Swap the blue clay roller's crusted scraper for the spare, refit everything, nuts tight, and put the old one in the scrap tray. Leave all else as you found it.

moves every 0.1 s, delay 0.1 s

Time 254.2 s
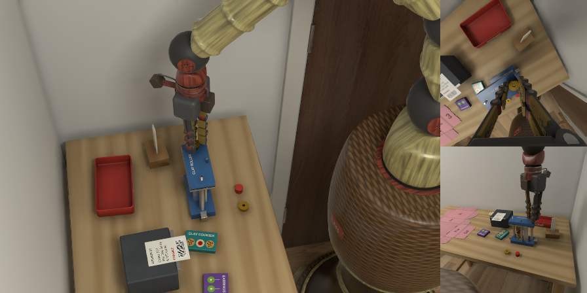C551 R489799492500600500534500594023e565658483

R501498500500500500500
hold
hold
hold
R501499500500500500500
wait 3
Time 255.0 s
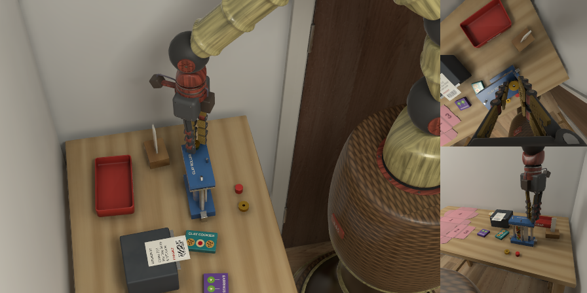C551 R489799492500600500534500594023e564658483

R501498500500500500510
R501498500500500500509
R502498501500505500500
R502497501500525500500
R502497501500548500500
R501498501500560500500
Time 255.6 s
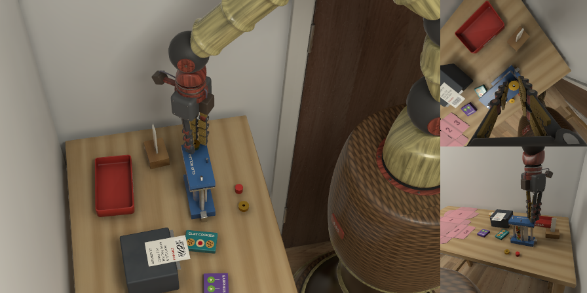C551 R489798492500600500564500577030e565658484

R501499500500562500500
R501499499501562500500
R501498499501562500500
R501498499500562500500
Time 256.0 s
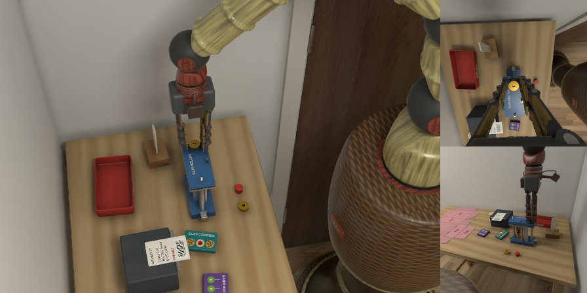C551 R489798492500600500600500499032e565658483

R502498500500562500500
R502499500500562500500
R501499500500562500500
R501499500500563499500
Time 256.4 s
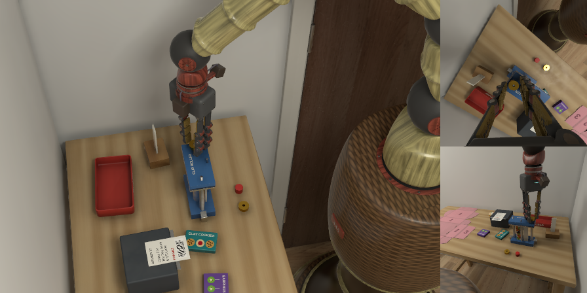C551 R489798492500600500561500421032e565658484

R501498500500563499500
R501498500501562500500
R501498500501562500500
R502498499500562500500
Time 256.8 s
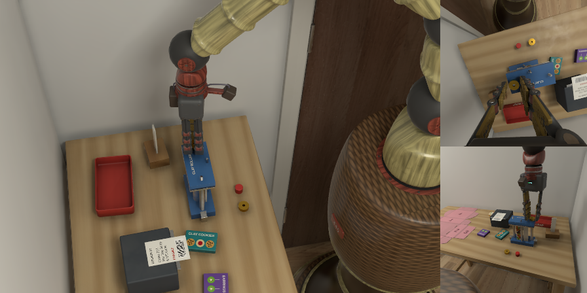C551 R489798493500600500476500403032e565658483

R502498499500562500500
R501499500500562500500
R501499500500562500500
R501499500500562500500
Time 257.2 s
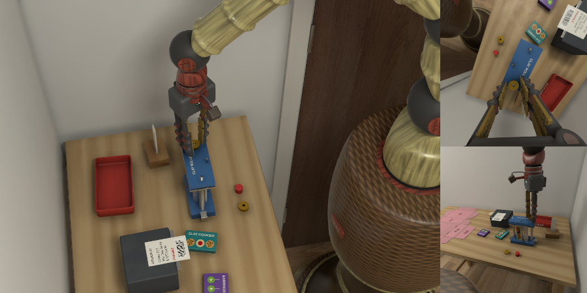C551 R489799493500600500409500458032e565658484

R501498500501562500500
R501498499501563500500
R501498499500563500500
R502498499500562500500
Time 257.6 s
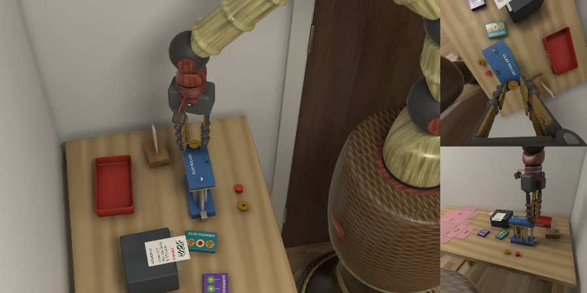C551 R489798492500600500411500545032e565658483

R502498500500562500500
R501498500500562500500
R501499500500558500485
R501499500501537500500
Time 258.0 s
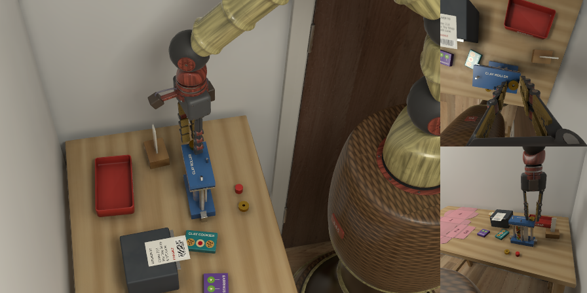C551 R489798493500600500478500597032e565658484

R501498500501510500500
R501498499500477500500
R502498499499452500500
R502498500500440500500
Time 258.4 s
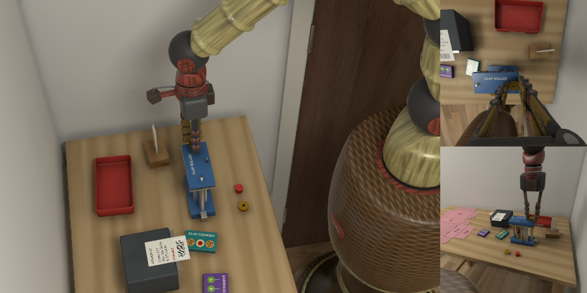C551 R489798492500600500457500590024e565658483

R501498501500438501500
R501498501500438501491
R501498501500438500500
R501498501500437500500
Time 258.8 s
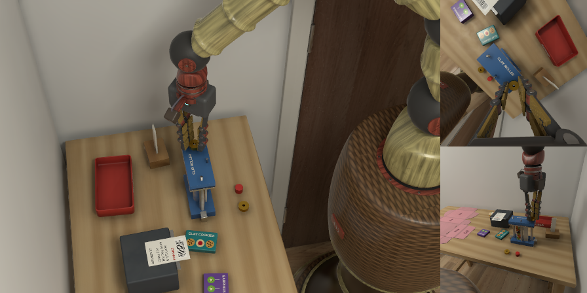C551 R489798492500600500403500523023e565658483

R501498501500437500500
R501498501500438500500
R501498501499438500500
R500498500499438500500
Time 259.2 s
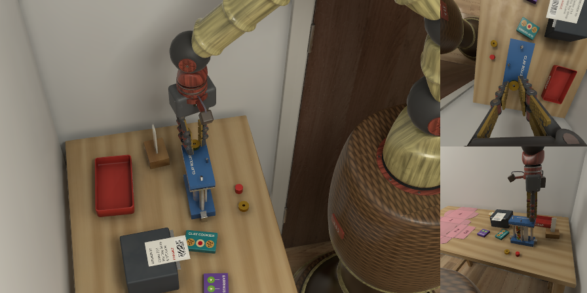C551 R489798492500600500421500438023e565658483

R500498500500438500500
R500498500500438501500
R500498500499438501500
R501498500499438501500
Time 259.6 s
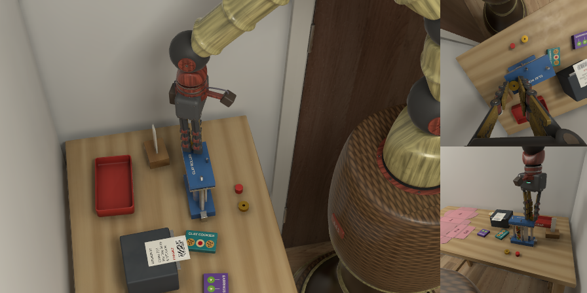C551 R489798492500600500499500400023e565658483

R501498500499438500500
R501498500500437500500
R501498500500437500500
R501498500499438500500
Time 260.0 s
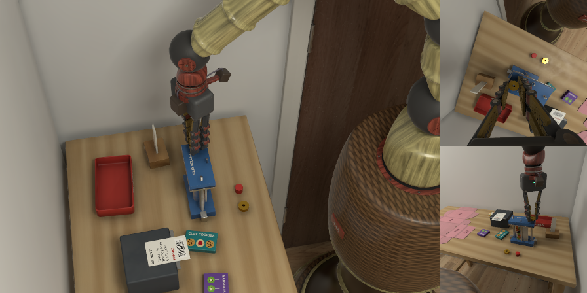C551 R489798493500600500578500437023e565658483

R501498500499438500500
R501498500499438500500
R501498499500438500500
R502498500500438501500
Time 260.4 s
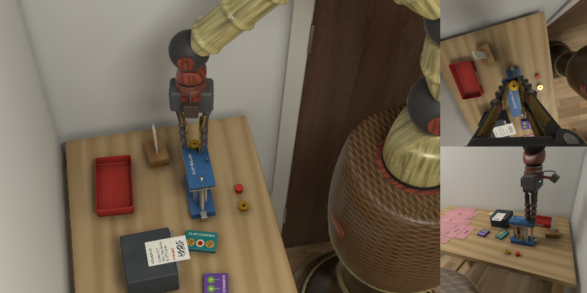C551 R489798492501600500598500521023e565658484

R502498500500437501500
R502498500500438500500
R502498500500442500500
R502498500500463500500
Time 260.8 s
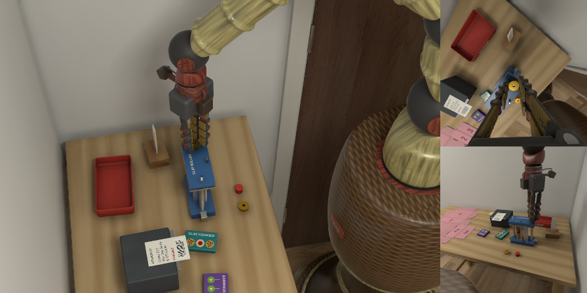C551 R489798492500600500546500589023e565658483

R502498500500485500500
hold
hold
R502498500500500500510
R502498500500504500509
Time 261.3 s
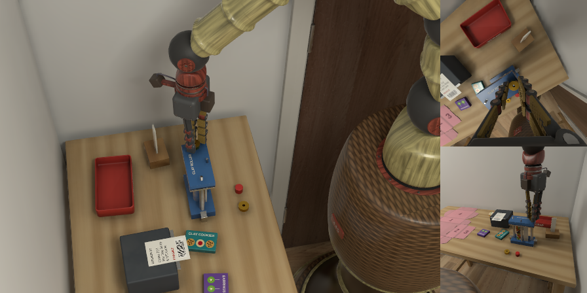C551 R489798492500600500534500594023e565658483

R502498500500525500500
R502498500500548500500
R502498500500561500500
R501498500500563500500
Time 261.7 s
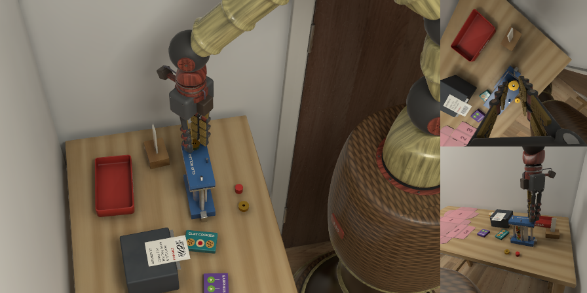C551 R489798492500600500579500561032e565658483

R501499500500562500500
R501499500500562500500
R501499500501562500500
R501498500501562500500
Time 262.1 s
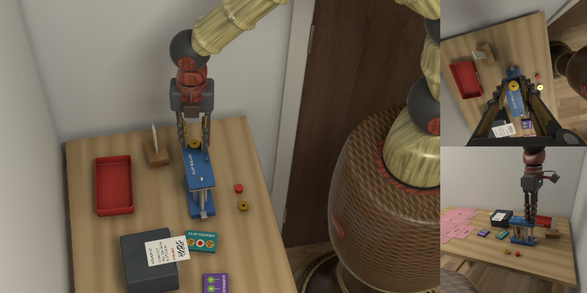C551 R489798493500600500597500477032e565658484

R501498499500562500500
R501498499500563500500
R501498500500563500500
R501498500500562500500
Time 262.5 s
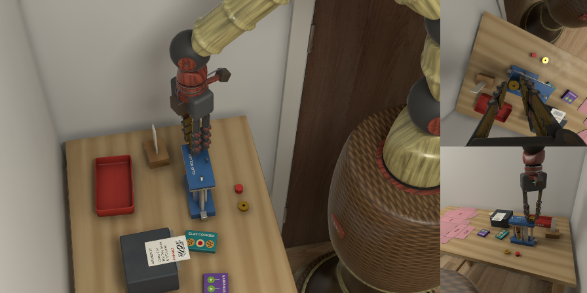C551 R489798493500600500542500409032e565658483

R502498500500562500500
R502499500500562500500
R501499499500562500500
R501499499500562500500
